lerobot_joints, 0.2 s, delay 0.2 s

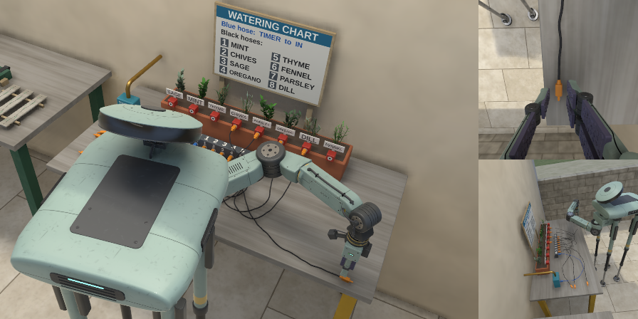R joints 44 104 88 83 -103 -94 -26, 262 -573 65, 0 0 -100, 98 -21 0, 26. Torso joints 592. Base. Camera -701 -386 1320, 72 14 -67, 25 -97 6
{"j1.pos": 44.1, "j2.pos": 103.7, "j3.pos": 87.6, "j4.pos": 82.6, "j5.pos": -103.4, "j6.pos": -94.1, "j7.pos": -25.6, "grip.pos": 22, "t1.pos": 591.8, "forward.pos": 0.0, "left.pos": 0.0, "turn_left.pos": 0.0}

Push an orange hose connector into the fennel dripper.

{"j1.pos": 43.6, "j2.pos": 101.0, "j3.pos": 89.0, "j4.pos": 84.0, "j5.pos": -101.0, "j6.pos": -92.2, "j7.pos": -25.6, "grip.pos": 22, "t1.pos": 591.8, "forward.pos": 0.0, "left.pos": 0.0, "turn_left.pos": 0.0}
